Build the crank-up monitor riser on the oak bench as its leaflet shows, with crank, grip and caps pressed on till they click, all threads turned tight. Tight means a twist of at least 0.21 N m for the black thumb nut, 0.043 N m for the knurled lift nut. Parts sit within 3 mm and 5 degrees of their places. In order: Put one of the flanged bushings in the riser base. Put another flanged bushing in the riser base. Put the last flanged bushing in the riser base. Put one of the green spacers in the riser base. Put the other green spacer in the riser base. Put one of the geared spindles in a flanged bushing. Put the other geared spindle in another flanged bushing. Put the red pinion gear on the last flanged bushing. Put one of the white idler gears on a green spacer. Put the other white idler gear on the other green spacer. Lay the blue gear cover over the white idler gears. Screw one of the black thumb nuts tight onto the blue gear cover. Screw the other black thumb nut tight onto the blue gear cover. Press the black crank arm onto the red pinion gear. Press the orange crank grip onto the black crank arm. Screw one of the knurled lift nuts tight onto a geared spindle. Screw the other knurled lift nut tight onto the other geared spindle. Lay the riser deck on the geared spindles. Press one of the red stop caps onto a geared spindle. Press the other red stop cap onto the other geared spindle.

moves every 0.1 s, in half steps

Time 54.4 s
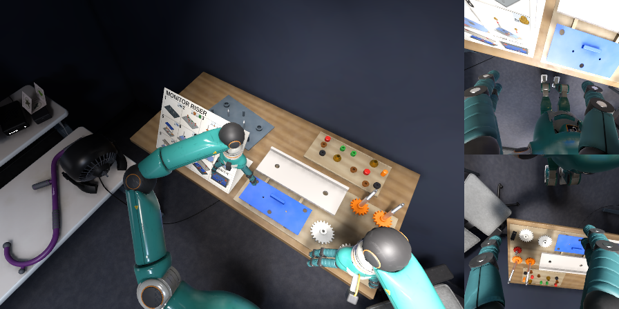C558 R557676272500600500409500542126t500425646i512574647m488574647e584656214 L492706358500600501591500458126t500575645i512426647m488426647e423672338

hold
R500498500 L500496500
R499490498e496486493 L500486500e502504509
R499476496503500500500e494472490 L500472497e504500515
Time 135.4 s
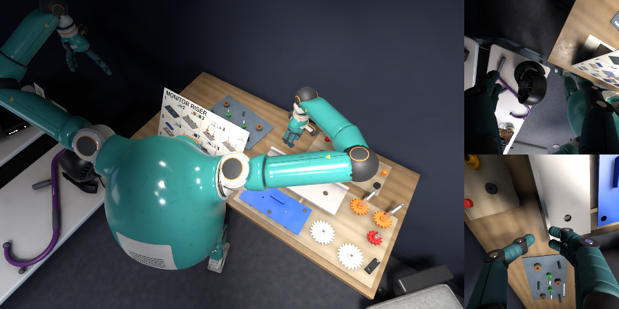C558 R556720401500600498424499435022t500480645i512519647m488519646e572650329 L360664455500600500596500473126t500575645i512426647m488426647e315641405

R577478426500502500500e488542407
R576480424500504500500e483546414
R574480425e481542425
R576480424501502497500e477536435
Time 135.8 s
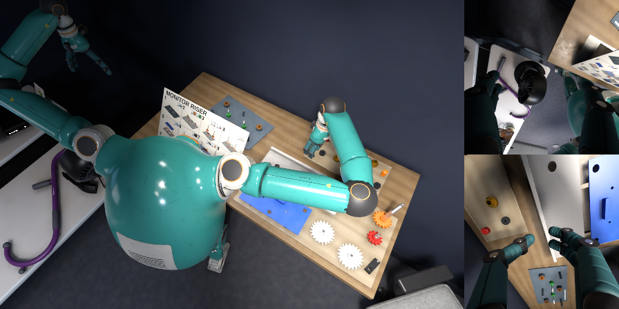C558 R572715384499600498423498436022t500480645i512519647m488519646e569660310 L360664455500600500596500473126t500575645i512426647m488426647e315641406

R577480426501502497500e476530440
R576482424e475516450
R577480423499502498500e473500455
R576482424499502498500e475486462
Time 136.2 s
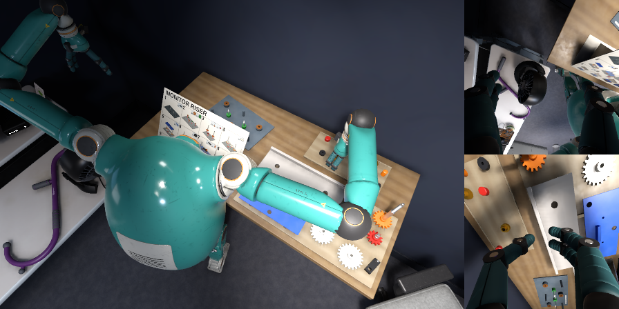C558 R589711368500600499422499437022t500480645i512519647m488519646e563664299 L360664455500600500596500473126t500575645i512426647m488426647e315641406

R577482426501502497500e477478469
R578484425501502497500e479478477
R577488426499504498500e486488485
R568492434e492498491
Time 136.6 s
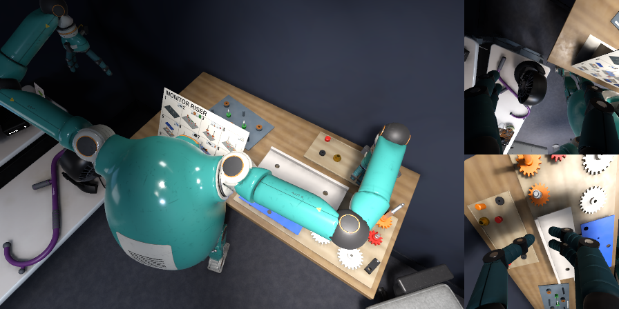C558 R605708351500600500421500439022t500480645i512519647m488519646e559660293 L360664455500600500596500473126t500575645i512426647m488426647e315641406

R555496444
R539504460
R525506476502502499500
R512506488
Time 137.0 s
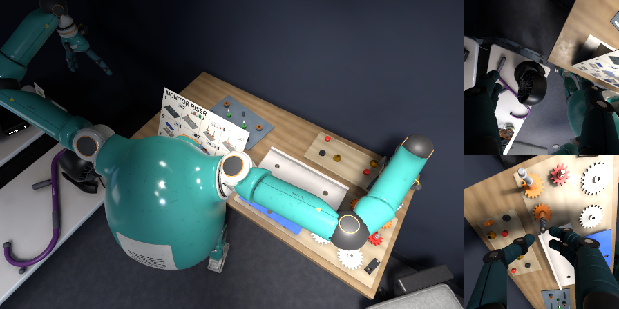C558 R614708342500600500421500439022t500480645i512519647m488519646e558660293 L360664455500600500596500473126t500575645i512426647m488426647e315641406

hold
hold
hold
hold
R499518498
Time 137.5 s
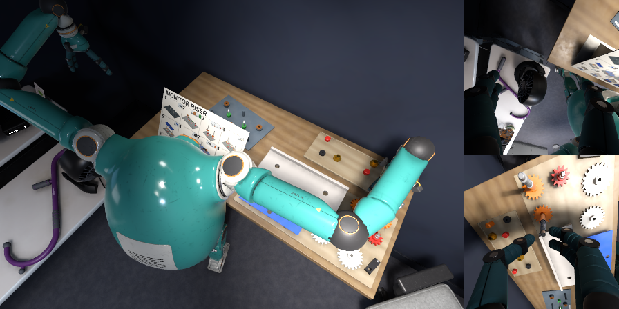C558 R614708342500600500420500440022t500480645i512519647m488519646e558660293 L360664455500600500596500473126t500575645i512426647m488426647e315641406

R497538495
R497556495e498514492
R499566498e500516496
R501564502e502512499
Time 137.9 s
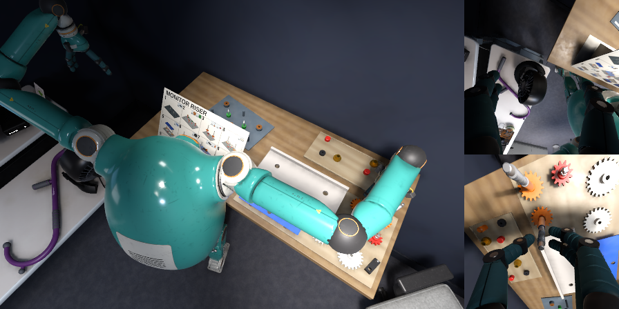C558 R614719341500600500420500440022t500480645i512519647m488519646e557662291 L360664455500600500596500473126t500575645i512426647m488426647e315641405

R500554500
R500540500
R500530500
R500520500e500488504
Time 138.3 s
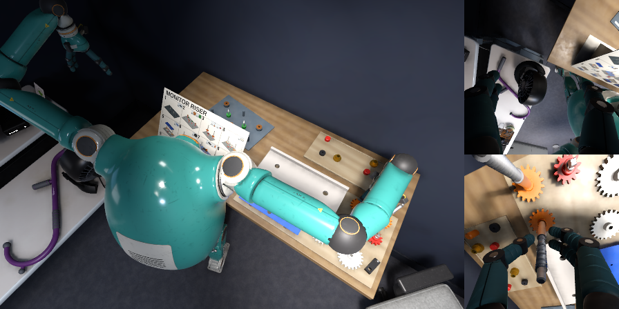C558 R614729341500600500420500440022t500480645i512519647m488519646e558663291 L360664455500600500596500473126t500575645i512426647m488426647e315641405

R500512500e500484504
R500506500
hold
hold
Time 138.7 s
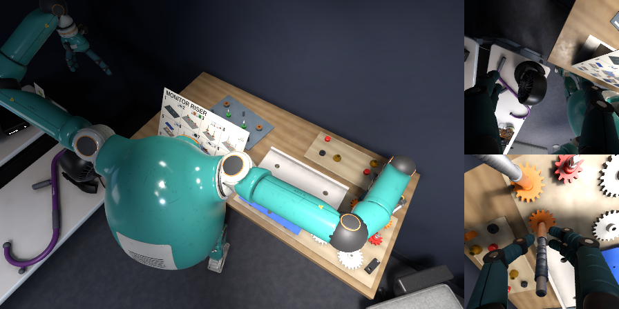C558 R614731341500600500420500440022t500480645i512519647m488519646e558661292 L360664455500600500596500473126t500575645i512426647m488426647e315641406

R500500500t500504500i500495500m500497500
Rt500505500i500494500m500496500
Rt500505500
Rt500505500i500494500m500496500
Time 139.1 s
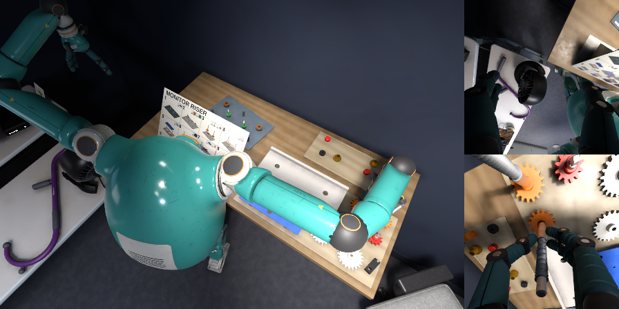C558 R614731341500600500420500440013t500485646i512514647m488515646e558661292 L360664455500600500596500473126t500575645i512426647m488426647e315641406

Rt500501500i500494500m500496501
Rt500499500i500494500m500496501
Ri500494500m500495500
Ri500500499m500494499
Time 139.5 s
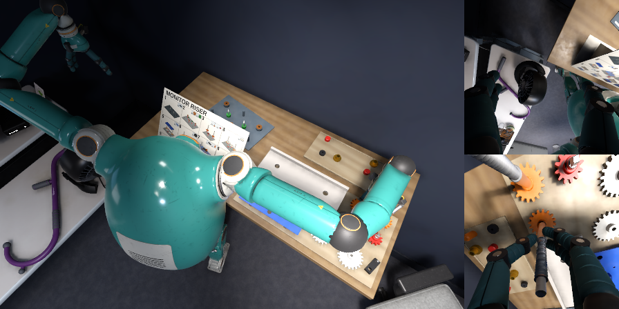C558 R614731341500600500420500440009t500484646i512509648m488511647e558661292 L360664455500600500596500473126t500575645i512426647m488426647e315641406

Rm500494499
Rt500505498i500496498m500498499
Rt500511496i500491497m500494497
hold
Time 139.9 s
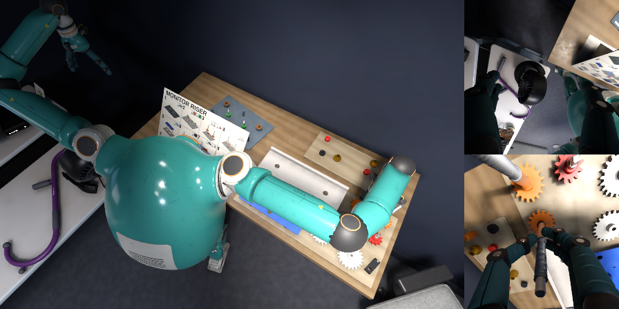C558 R614731341500600500420500440005t500486645i512507646m488509647e558661292 L360664455500600500596500473126t500575645i512426647m488426647e315641406

Rt500511496i500491497m500493497
Rt500511495m500492496
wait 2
R500486500
R498472501
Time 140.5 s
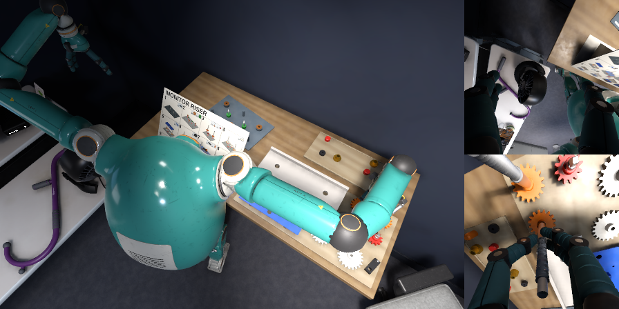C558 R614729341500600500420500440004t500486645i512506646m488509646e558661292 L360664455500600500596500473126t500575645i512426647m488426647e315641406

R491454508500498500500
R482440520500496500500
R462442542500494500500t500512495i500491496m500490496e501494502
R441452561498492501500t500513494i500489495m500489495e504498507
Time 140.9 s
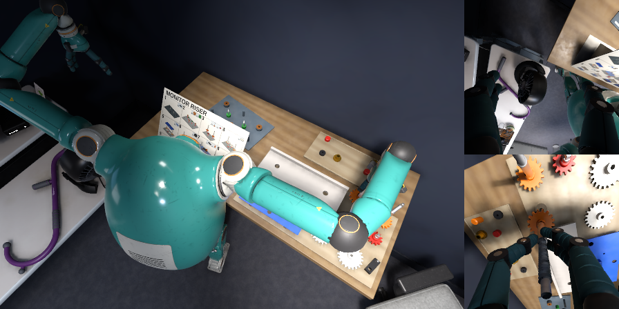C558 R608718347500600500422501437004t500487645i512506646m488509646e557659292 L360664454500600500596500473126t500575645i512426647m488426647e315641405

R430464575498490501500t500515494i500488495m500487495e510498513
R427472577500488500500
R425476578501488502500i500489495
R425482578499488503500
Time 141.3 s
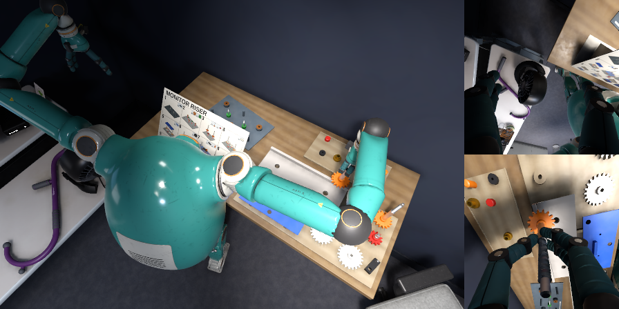C558 R593712364501600500428500431003t500487645i512505646m488509647e560657295 L360664455500600500596500473126t500575645i512426647m488426647e315641405

R426484579501488502500e524494539
R426486579501488502500e527494545
R427488577501488502500e527490553
R425488578501488502500e527484561
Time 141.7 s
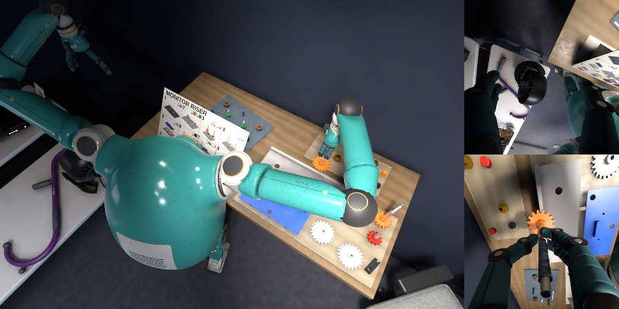C558 R577709381501600500435500424003t500487645i512505646m488509647e565655305 L360664455500600500596500473126t500575645i512426647m488426647e315641405

R425492578499488503500e527484568
R426492579501488502500
R425494578501490502500
R425494578500490500500
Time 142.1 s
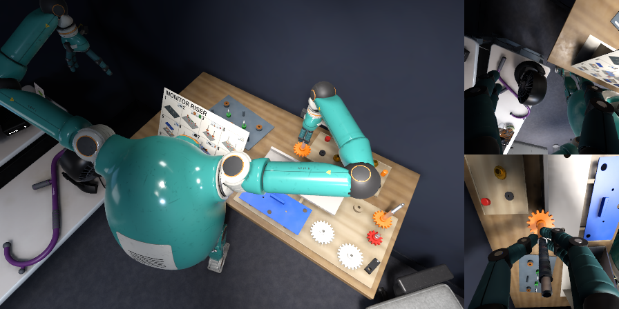C558 R561708398500600500441500419003t500487645i512505646m488509647e571651321 L360664455500600500596500473126t500575645i512426647m488426647e315641406

R425494578500488500500
R425496578501488502500
R425498578501488502500
R426498579500488500500e491478601
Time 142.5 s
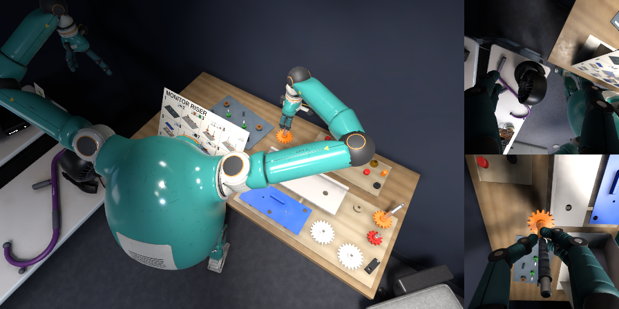C558 R545707415500600500449500414003t500487645i512505646m488509647e572648342 L360664455500600500596500473126t500575645i512426647m488426647e315641406

R426498579501488502500
R427498577501488502500
R427500577501488502500
R426502579500488500500
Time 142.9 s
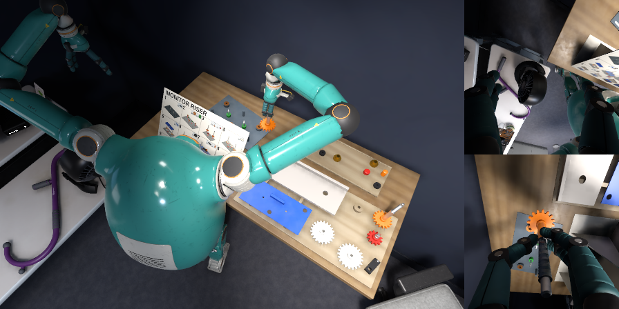C558 R531707430500600500456500410003t500487645i512505646m488509647e568644365 L360664455500600500596500473126t500575645i512426647m488426647e315641406

R426504579502488499500
R425504578502488499500
R427504577501490502500
R427504577501488502500e440500583
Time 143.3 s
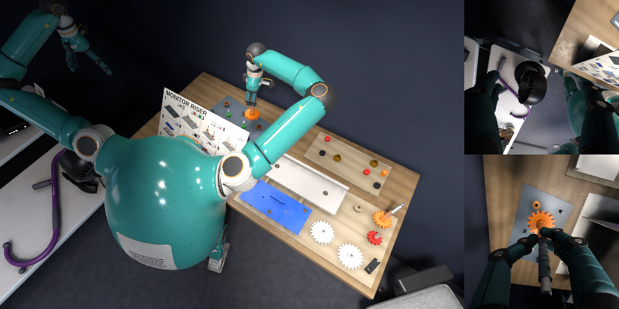C558 R513708449500600499464499407003t500487645i512505646m488509647e558645386 L360664455500600500596500473126t500575645i512426647m488426647e315641406

R426508579503488501500e434502580
R426508579502488499500
R427514577500488500500
R428512578503488501500
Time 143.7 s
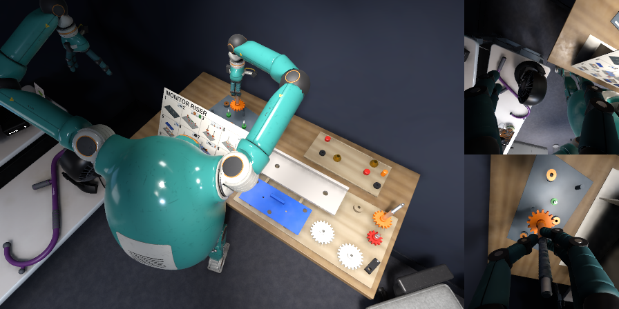C558 R497711466500600499473499404003t500487645i512505646m488509647e542647403 L360664455500600500596500473126t500575645i512426647m488426647e315641405

R428516578503490501500
R429520576502490499500
R432526573502488499500
R437530570503490501500
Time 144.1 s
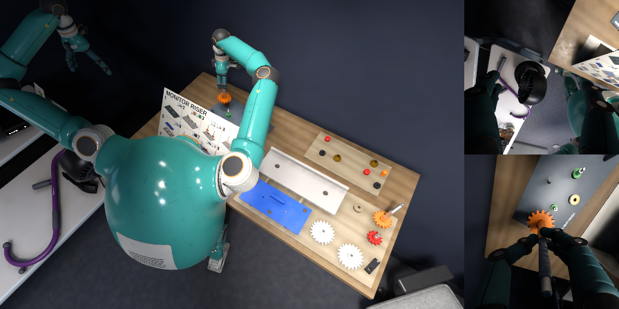C558 R482715482500600499481499402003t500487645i512505646m488509647e521653416 L360664455500600500596500473126t500575645i512426647m488426647e315641405

R450534556503492501500
R466534537502494499500
R484528519
R493518509
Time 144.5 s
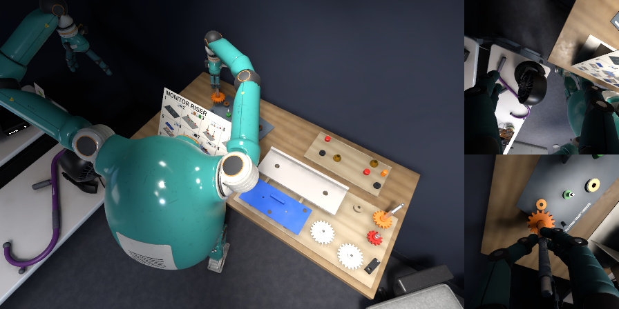C558 R476722489500600500485500401003t500487645i512505646m488509647e507661421 L360664455500600500596500473126t500575645i512426647m488426647e315641405

R499508503
hold
hold
hold
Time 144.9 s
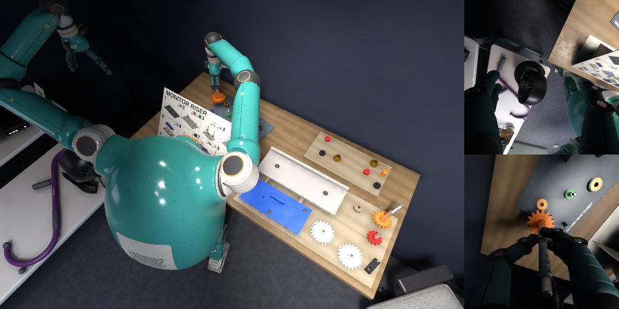C558 R475723489500600500485500401003t500487645i512505646m488509647e506662421 L360664455500600500596500473126t500575645i512426647m488426647e315641405

hold
hold
Rt500513494i500488494m500487494
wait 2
R521500499496490500500
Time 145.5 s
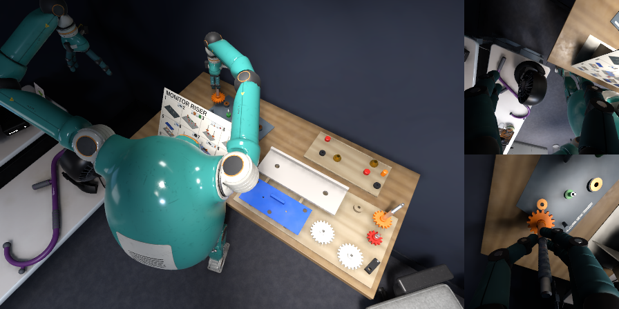C558 R475723489500600500485500401003t500487645i512505646m488509647e506662421 L360664455500600500596500473126t500575645i512426647m488426647e315641405

R540502497493482500500
R548504490496486500500
R541504487
R528506492
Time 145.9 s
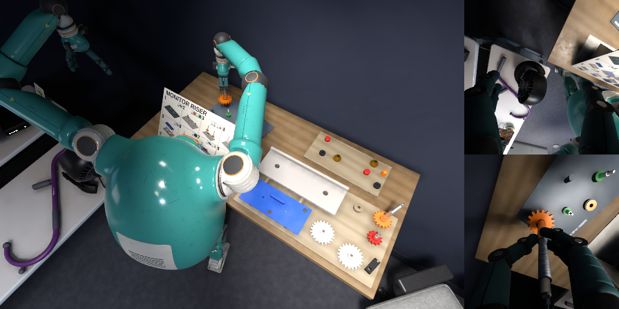C558 R484724488500600497494497400003t500487645i512505646m488509647e513662420 L360664455500600500596500473126t500575645i512426647m488426647e315641405

R512508497
R502508499
R500506500
R502506499
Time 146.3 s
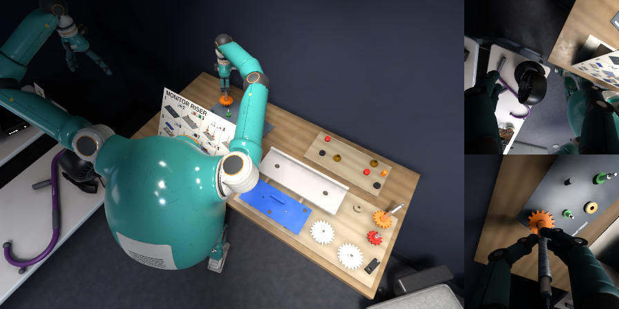C558 R486726487500600497493497400003t500487645i512505646m488509647e514663420 L360664455500600500596500473126t500575645i512426647m488426647e315641405

R502506499
R500506500
R498506501
hold
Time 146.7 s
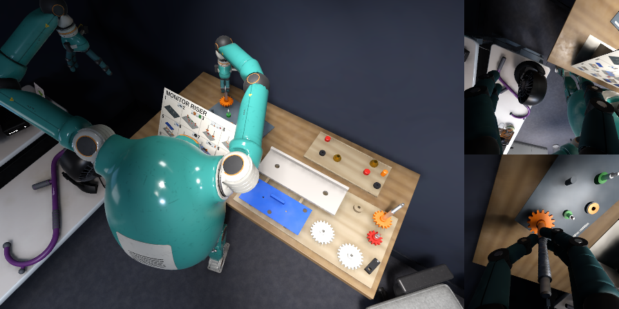C558 R486727487500600497493497400003t500487645i512505646m488509647e514664420 L360664455500600500596500473126t500575645i512426647m488426647e315641405

hold
hold
R500504500t500523488i500481490m500480490
R500508500t500533478i500473483m500472483
R500510500t500534477i500473482m500471482
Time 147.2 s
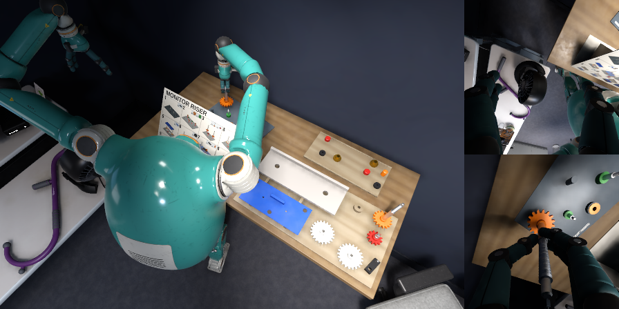C558 R486729487500600497493497400000t500489644i512498643m488509647e514664420 L360664455500600500596500473126t500575645i512426647m488426647e315641405

R500506500t500526485i500484490m500476487
R502504499t500508497i500501501m500491497
Rt500497501i500509504m500499500
Rt500496501i500510504m500501500
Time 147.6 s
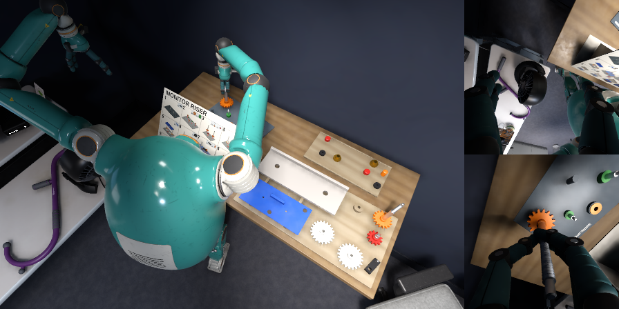C558 R486730487500600497493497400000t500488645i512496642m488511647e514665420 L360664455500600500596500473126t500575645i512426647m488426647e315641405

Rt500495500i500510503m500502499
Rt500495500i500510502m500502499
Rt500493500i500518502m500506499
Ri500518502
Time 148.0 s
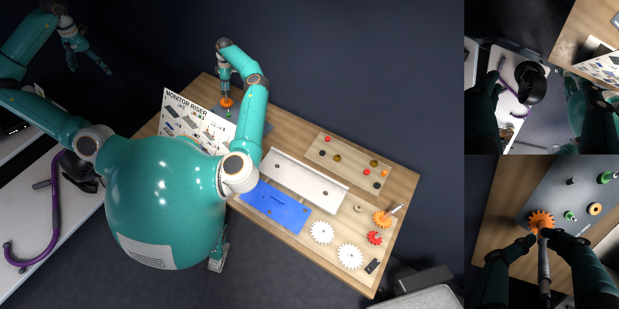C558 R486729487500600497493497400013t500482645i512509645m488515647e514665420 L360664455500600500596500473126t500575645i512426647m488426647e315641405

Rt500499501i500511502m500504500
Ri500503501m500501500
Rt500502500
hold
Ri500499500
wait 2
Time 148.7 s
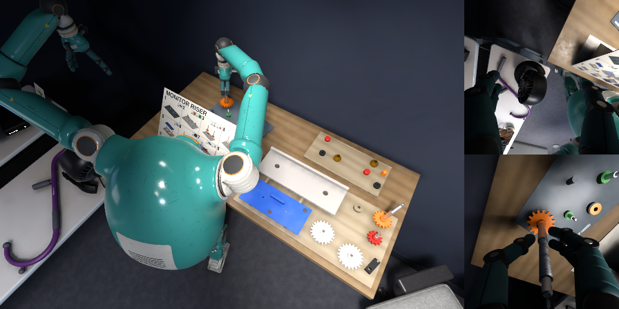C558 R486729487500600497493497400020t500481645i512518647m488518647e514665420 L360664455500600500596500473126t500575645i512426647m488426647e315641405

R500480500
R500458500
R500436500
R500426500
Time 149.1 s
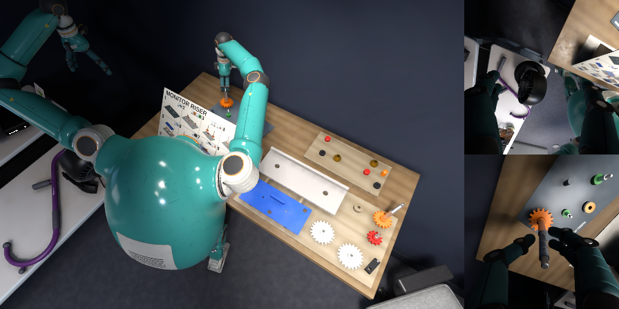C558 R486722487500600497493497400020t500481645i512518647m488518647e514661420 L360664455500600500596500473126t500575645i512426647m488426647e315641405

R501424502
R500432500
R500444500
R500452500
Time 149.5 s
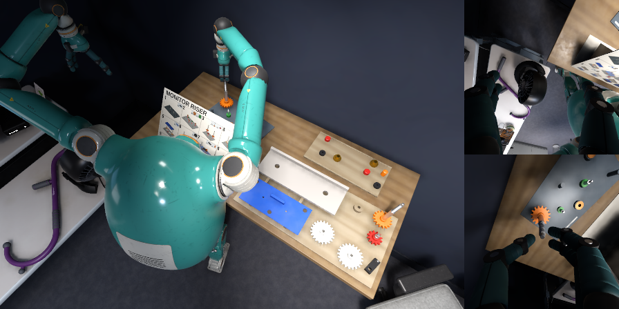C558 R486707487500600497493497400020t500481645i512518647m488518647e512654419 L360664455500600500596500473126t500575645i512426647m488426647e315641405

R500472500
hold
R500500500
hold
B500500499
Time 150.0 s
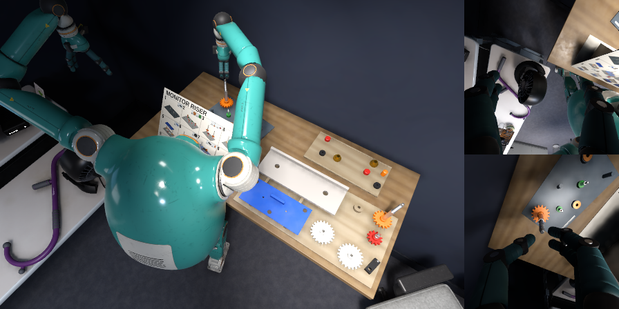C558 R486703487500600497493497400020t500481645i512518647m488518647e510652419 L360664455500600500596500473126t500575645i512426647m488426647e315641405

B499499489
B498498473
B498496455
B497495444
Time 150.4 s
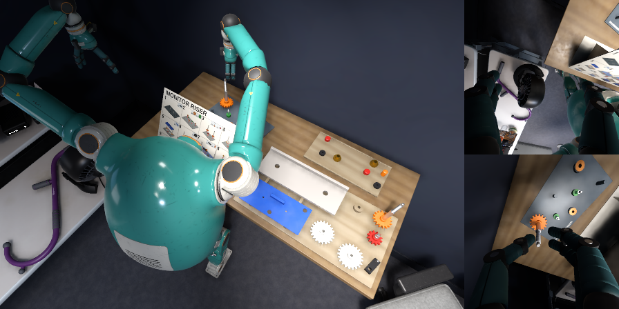C558 R496703482500600497486497401020t500481645i512518647m488518647e516652412 L368664459500600500594500466126t500575645i512426647m488426647e321641413

B497495440
B497496444
B498497455
B498498472
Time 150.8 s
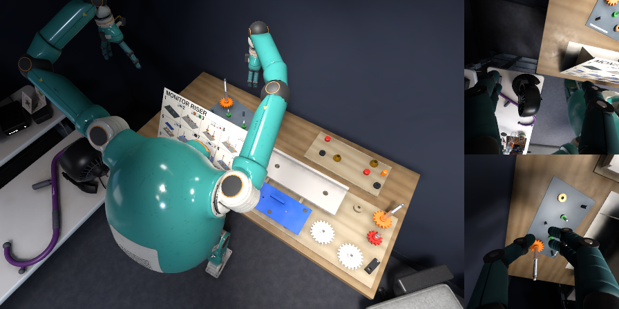C558 R520703469499600497470497405020t500481645i512518647m488518647e527652396 L390664467500600500587500451126t500575645i512426647m488426647e335641430

hold
hold
hold
hold
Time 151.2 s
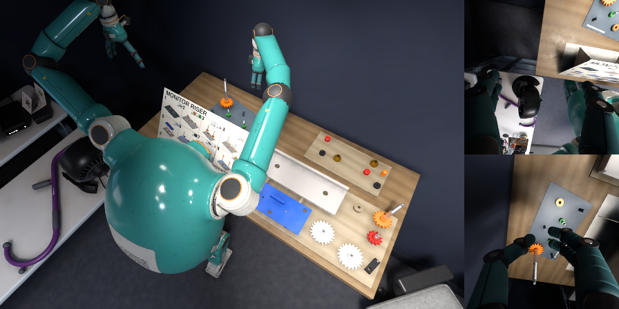C558 R522703467499600497468497405020t500481645i512518647m488518647e528652395 L392664467500600500586500449126t500575645i512426647m488426647e336641431

hold
hold
hold
hold
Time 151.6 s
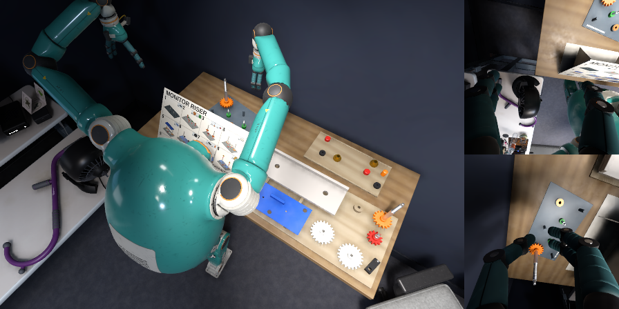C558 R522703467499600497468497405020t500481645i512518647m488518647e528652395 L392664467500600500586500449126t500575645i512426647m488426647e336641431

R513492484t500499500i500501500m500501500
R528484463
R545482443
R556488429
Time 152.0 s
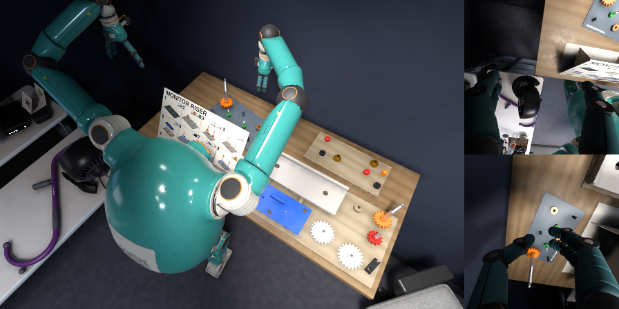C558 R529700458500600497468497405022t500480645i512519647m488519647e538649388 L392664467500600500586500449126t500575645i512426647m488426647e336641431

R564492420
R567492414
R567492414500500500500
R567494414
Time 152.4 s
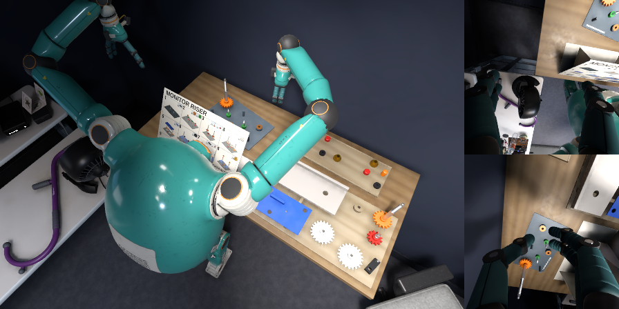C558 R543699440500600498468498405022t500480645i512519647m488519647e555646370 L392664467500600500586500449126t500575645i512426647m488426647e336641431

R565496416
R567498414
R568498416500498500500
R567498417e531498411
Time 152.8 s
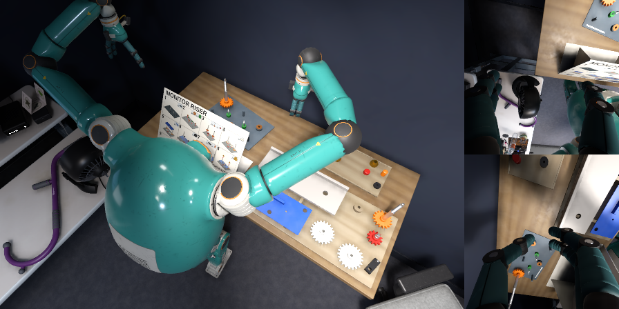C558 R556698424500600498469498405022t500480645i512519647m488519647e566646351 L392664467500600500586500449126t500575645i512426647m488426647e336641431

R567500414e524496412
R567500414
R567502414500500500500
R568500416
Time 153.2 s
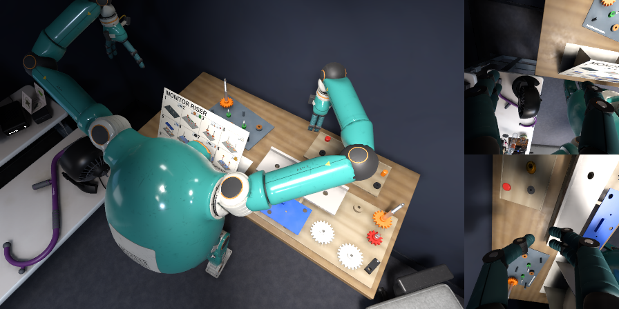C558 R572699403499600499469499405022t500480645i512519647m488519647e570646331 L392664467500600500586500449126t500575645i512426647m488426647e336641431

R568502416
R567502414
R566502416499500499500
R568502416
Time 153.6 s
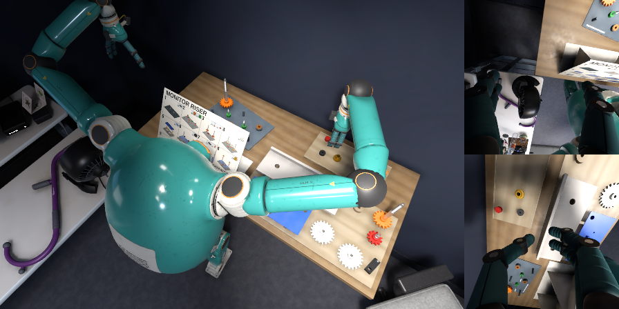C558 R586699385499600498469498405022t500480645i512519647m488519647e571648314 L392664467500600500586500449126t500575645i512426647m488426647e336641431

R568504416501500499500
R568504416
R568504416
R567506414
